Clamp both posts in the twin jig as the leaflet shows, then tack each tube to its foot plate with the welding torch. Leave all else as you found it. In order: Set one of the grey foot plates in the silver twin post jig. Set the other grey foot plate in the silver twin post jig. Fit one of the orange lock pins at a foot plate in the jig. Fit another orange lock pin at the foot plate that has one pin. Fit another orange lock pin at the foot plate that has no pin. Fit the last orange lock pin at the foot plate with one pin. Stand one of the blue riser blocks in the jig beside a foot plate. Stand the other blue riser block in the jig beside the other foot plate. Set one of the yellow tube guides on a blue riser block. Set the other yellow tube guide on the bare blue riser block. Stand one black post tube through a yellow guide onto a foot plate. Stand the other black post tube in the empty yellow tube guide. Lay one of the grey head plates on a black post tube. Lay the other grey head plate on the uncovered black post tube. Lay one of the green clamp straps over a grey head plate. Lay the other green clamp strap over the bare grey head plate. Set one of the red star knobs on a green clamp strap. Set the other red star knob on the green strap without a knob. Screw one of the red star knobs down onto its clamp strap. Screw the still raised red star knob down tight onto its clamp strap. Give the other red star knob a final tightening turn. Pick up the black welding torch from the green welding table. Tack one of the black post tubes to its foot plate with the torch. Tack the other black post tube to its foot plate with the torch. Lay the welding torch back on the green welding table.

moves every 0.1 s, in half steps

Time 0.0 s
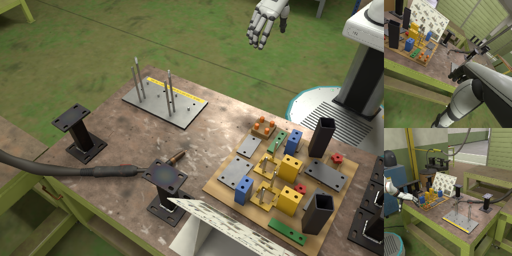C549 R575684536500600499427500432136t521485675i530648677m506649678r482650673l460647646e662543548

hold
hold
R502498499
hold
hold
R500500500
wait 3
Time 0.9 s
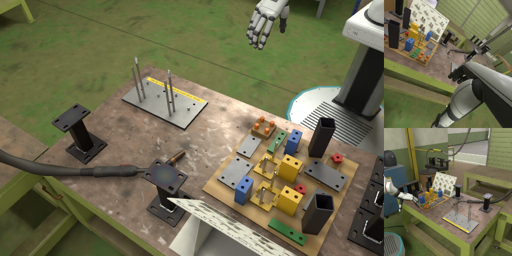C549 R575684536500600499427500432136t521485675i530648677m506649678r482650673l460647646e661543548

hold
hold
hold
hold
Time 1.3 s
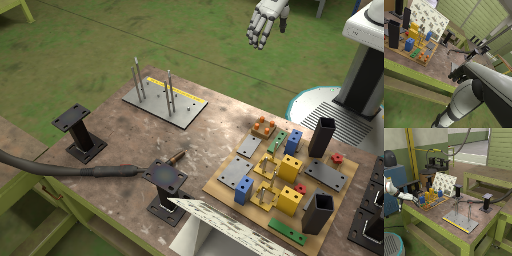C549 R575684536500600499427500432136t521485675i530648677m506649678r482650673l460647646e661543548

hold
hold
hold
hold
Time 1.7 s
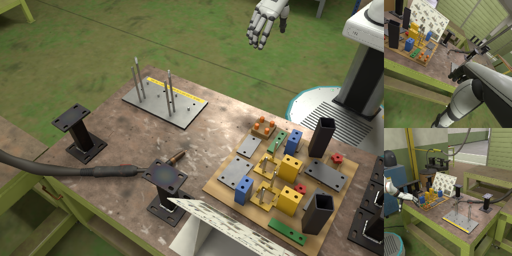C549 R575684536500600499427500432136t521485675i530648677m506649678r482650673l460647646e661543548

hold
hold
hold
hold
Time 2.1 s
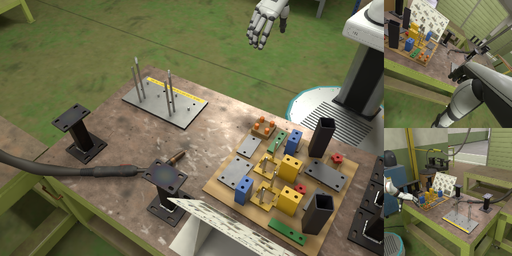C549 R575684536500600499427500432136t521485675i530648677m506649678r482650673l460647646e661543548

hold
hold
hold
hold
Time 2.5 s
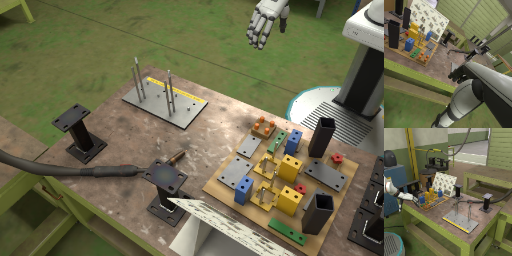C549 R575684536500600499427500432136t521485675i530648677m506649678r482650673l460647646e661543548

hold
hold
hold
hold
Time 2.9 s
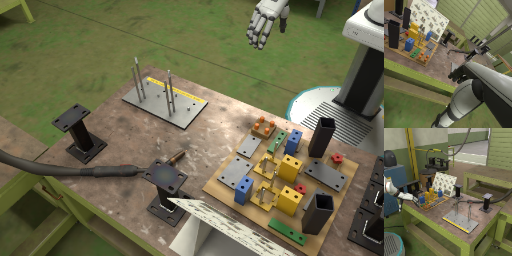C549 R575684536500600499427500432136t521485675i530648677m506649678r482650673l460647646e661543548

hold
hold
hold
hold
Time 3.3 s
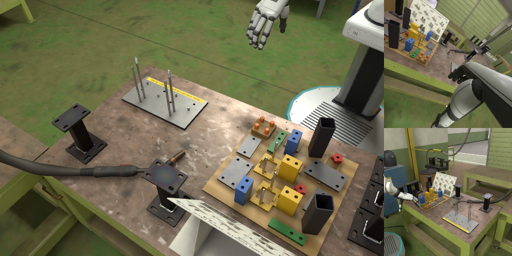C549 R575684536500600499427500432136t521485675i530648677m506649678r482650673l460647646e661543548

hold
hold
hold
hold
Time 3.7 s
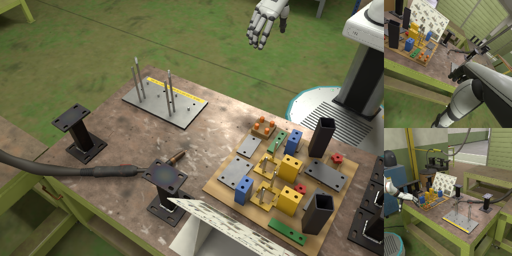C549 R575684536500600499427500432136t521485675i530648677m506649678r482650673l460647646e661543548

hold
hold
hold
hold
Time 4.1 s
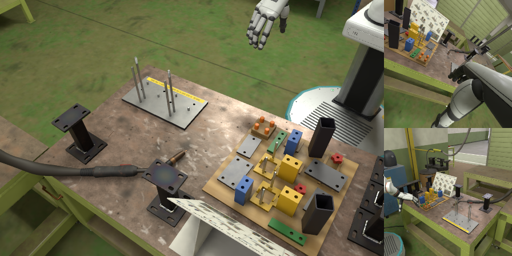C549 R575684536500600499427500432136t521485675i530648677m506649678r482650673l460647646e661543548

hold
hold
hold
hold
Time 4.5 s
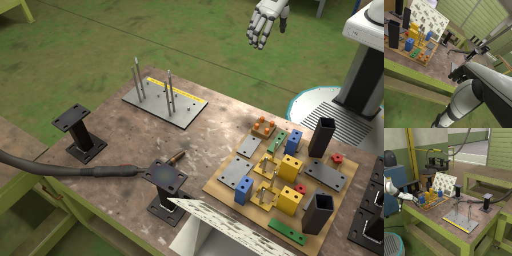C549 R575684536500600499427500432136t521485675i530648677m506649678r482650673l460647646e661543548

hold
hold
hold
hold
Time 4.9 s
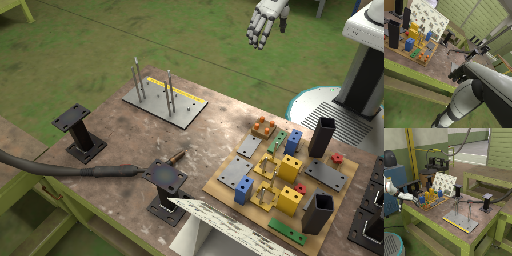C549 R575684536500600499427500432136t521485675i530648677m506649678r482650673l460647646e661543548

hold
hold
hold
hold
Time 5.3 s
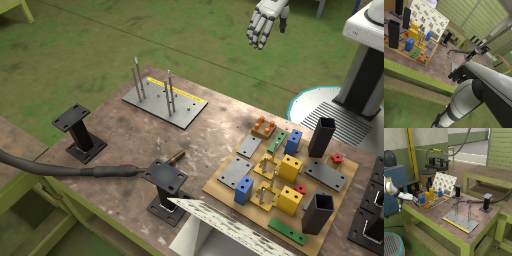C549 R575684536500600499427500432136t521485675i530648677m506649678r482650673l460647646e661543548

hold
hold
hold
hold
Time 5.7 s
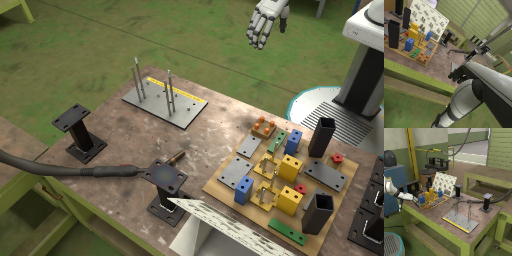C549 R575684536500600499427500432136t521485675i530648677m506649678r482650673l460647646e661543548

hold
hold
hold
hold
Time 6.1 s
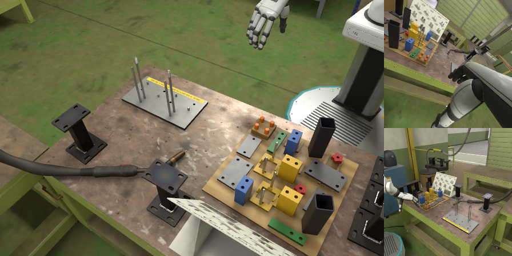C549 R575684536500600499427500432136t521485675i530648677m506649678r482650673l460647646e661543548

hold
hold
hold
hold
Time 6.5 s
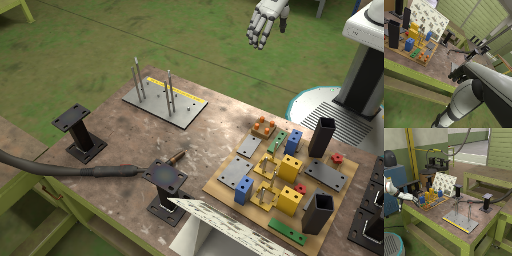C549 R575684536500600499427500432136t521485675i530648677m506649678r482650673l460647646e661543548

hold
hold
hold
hold
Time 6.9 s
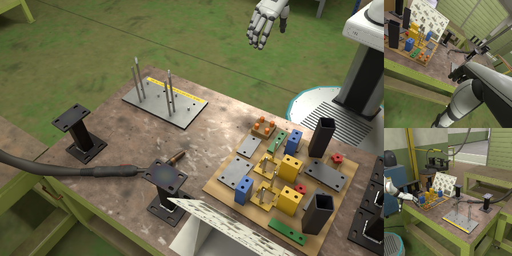C549 R575684536500600499427500432136t521485675i530648677m506649678r482650673l460647646e661543548

hold
hold
hold
hold
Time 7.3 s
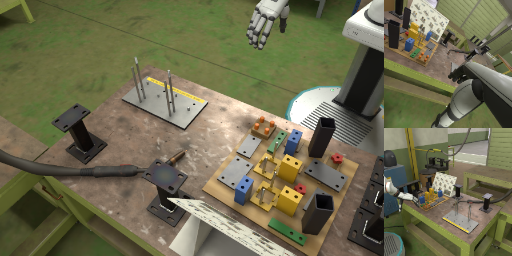C549 R575684536500600499427500432136t521485675i530648677m506649678r482650673l460647646e661543548

hold
hold
hold
hold
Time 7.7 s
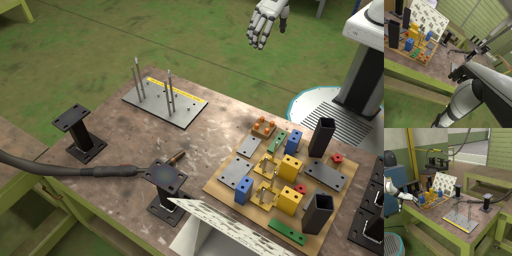C549 R575684536500600499427500432136t521485675i530648677m506649678r482650673l460647646e661543548

hold
hold
hold
hold
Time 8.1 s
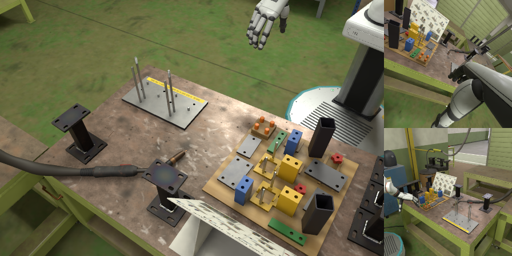C549 R575684536500600499427500432136t521485675i530648677m506649678r482650673l460647646e661543548

hold
hold
hold
hold
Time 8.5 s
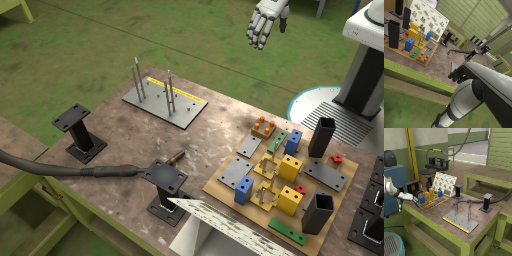C549 R575684536500600499427500432136t521485675i530648677m506649678r482650673l460647646e661543548

hold
hold
hold
hold
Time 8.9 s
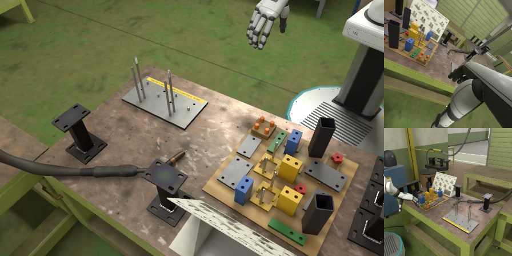C549 R575684536500600499427500432136t521485675i530648677m506649678r482650673l460647646e661543548

hold
hold
hold
hold
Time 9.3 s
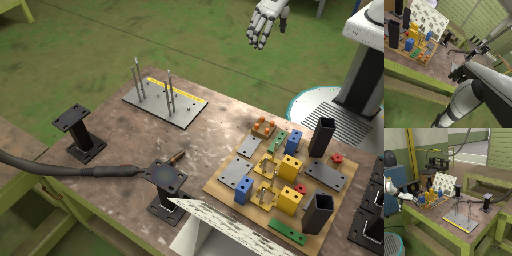C549 R575684536500600499427500432136t521485675i530648677m506649678r482650673l460647646e661543548

hold
hold
hold
hold
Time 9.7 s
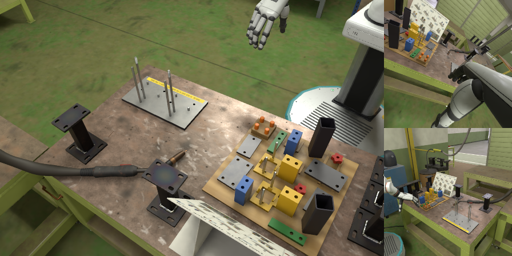C549 R575684536500600499427500432136t521485675i530648677m506649678r482650673l460647646e661543548

hold
hold
hold
hold
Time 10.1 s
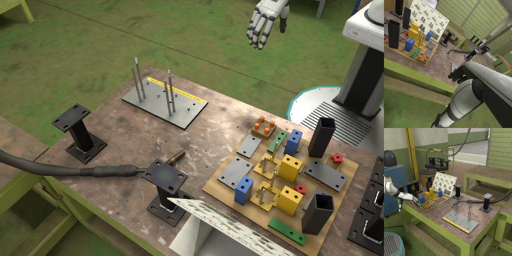C549 R575684536500600499427500432136t521485675i530648677m506649678r482650673l460647646e661543548

hold
R512494483500496500500
R523490464502490499500
R535484445502486499500
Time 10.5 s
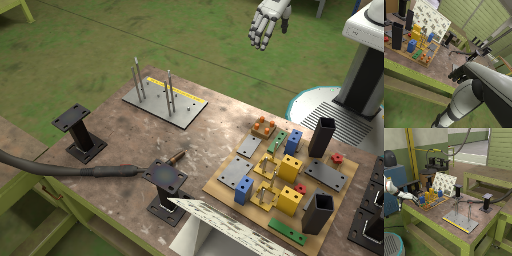C549 R577684533500600500429500430136t521485675i530648677m506649678r482650673l460647646e663542547

R545482429502480499500
R552478419502476499500
R555478413501472497500
R558476409499470498500
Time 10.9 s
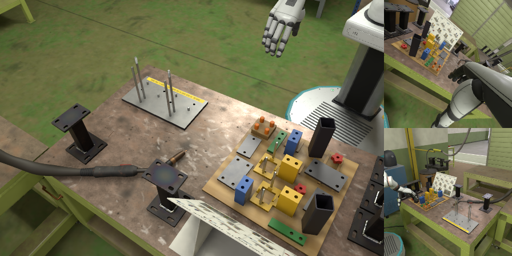C549 R586680519500600502440502420136t521485675i530648677m506649678r482650673l460647646e673539542

R558476409499470498500
R558476409499468498500
R555478408498468496500
R555478408496470497500
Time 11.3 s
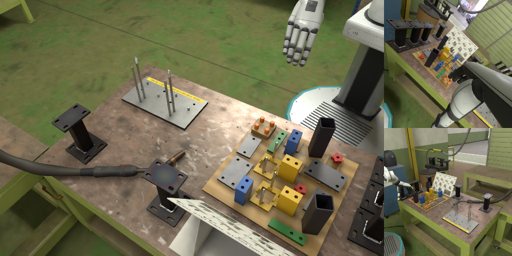C549 R599675499500600504460504408136t521485675i530648677m506649678r482650673l460647646e681538540

R556478410496472497500
R557476412495472498500
R558476409495472498500
R556476410495476498500
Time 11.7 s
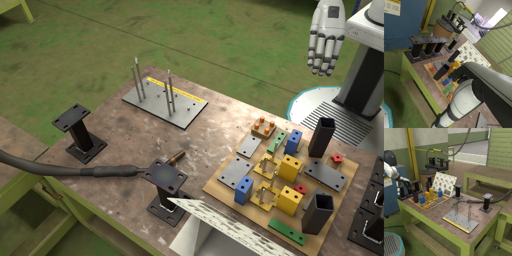C549 R613670477500600503483503401136t521485675i530648677m506649678r482650673l460647646e686538539

R554476411495476498500
R555476408495476498500
R555478408495476498500
R556478410495476498500
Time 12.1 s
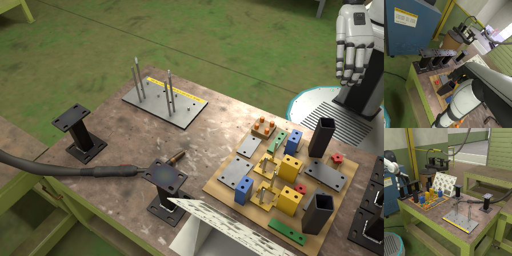C549 R626665458499600502501502400136t521485675i530648677m506649678r482650673l460647646e686538538

R556476410495478498500
R555476408495476498500
R555476408496474497500
R554476411496474497500
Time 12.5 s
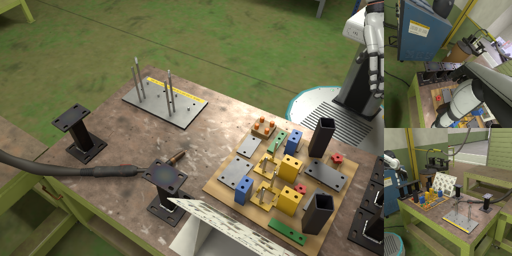C549 R638660438499600502520502402136t521485675i530648677m506649678r482650673l460647646e684538533

R554478411496474497500
R558478409496472497500
R556476410496474497500
R556476410496474497500
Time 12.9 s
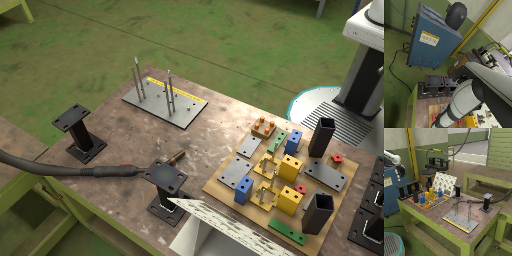C549 R649656422500600502537502407136t521485675i530648677m506649678r482650673l460647646e680540523

R556476410496476497500
R554478411496480497500
R554478411496482500500
R547480423496486500500
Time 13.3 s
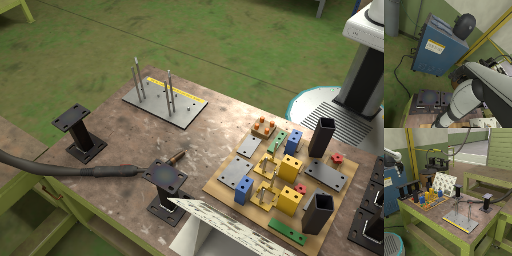C549 R663651400499600502554502416136t521485675i530648677m506649678r482650673l460647646e678544510

R540482436497490499500
R528486453
R519490471496498497500
R509494487
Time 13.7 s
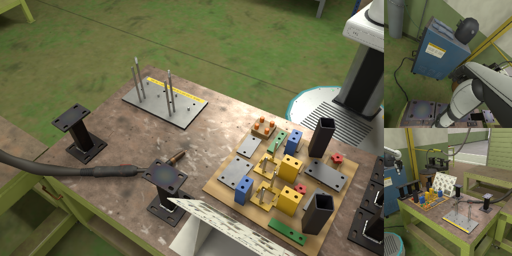C549 R671648389500600501558501419136t521485675i530648677m506649678r482650673l460647646e678547503

hold
R499498503
R499496503498500501500
hold
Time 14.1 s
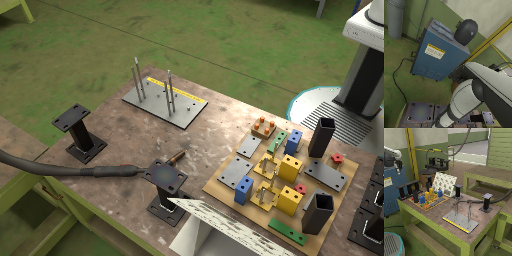C549 R671648388500600500558500419136t521485675i530648677m506649678r482650673l460647646e678547503

hold
Rr500498500
Ri502500500m501500500r500472500l501489505
Ri503500500m502500500r501427480l505450508
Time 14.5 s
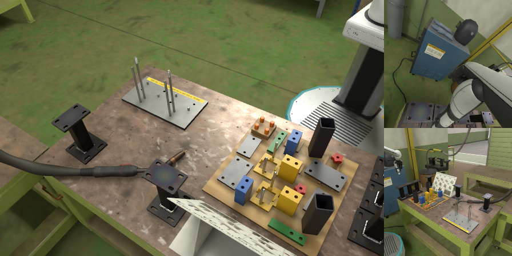C549 R671648388500600500558500419136t521485675i530648677m506649678r482641673l460644647e678547503

Ri503500500m503500500r503414438l510415480
Rr503444427l509425439
Rr503482451l507464438
Rr501499485l501496461
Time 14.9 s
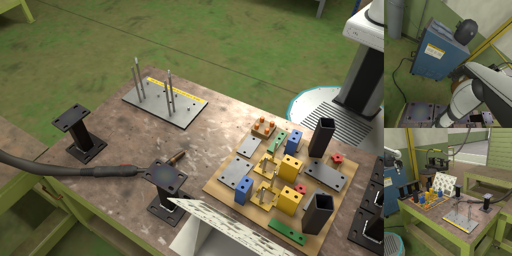C549 R671648388500600500558500419136t521484675i533648677m509649678r486557601l470553598e678547503

Rr500500497l500501491
Rr500500497l501500497
Rr500500497l500500498 B503496502
Rr500500497 B508488504
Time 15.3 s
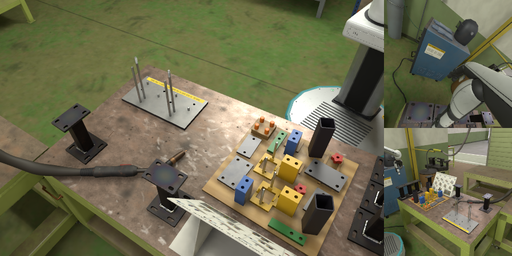C549 R671648388500600500559500419136t521484675i533648677m509649678r486556597l470555587e678547503

Rr500500497 B513480507
Rl500501499 B518472510
Rr500501498 B523465514
B528459516
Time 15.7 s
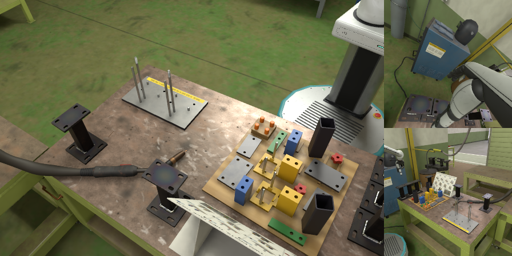C549 R662648391500600500561500421136t521484675i533648677m509649678r486557594l470556585e666547506

B531454518
R498500501 B534449519
B536446520
B538444521
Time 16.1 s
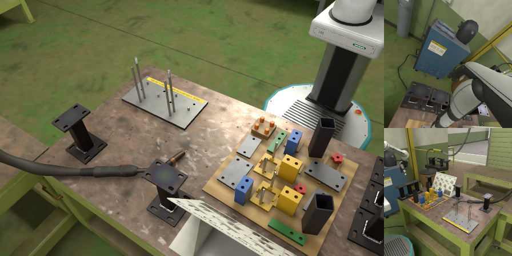C549 R646648394500600500565500424136t521484675i533648677m509649678r486557594l470556585e643547509

B539443522
B539443522
B537445521
B535448520
